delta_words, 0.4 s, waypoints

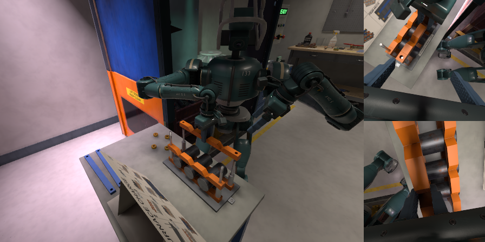R 101 443 578, 0 100 2, -75 1 -66, 25. L 260 321 512, -44 87 23, 47 0 88, 110. Base. Camera 1369, -1 52 85, 100 2 0

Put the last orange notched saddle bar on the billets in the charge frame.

R right 1 down 34 away 1 tipaway 0 close 25 L away 1 B500500500
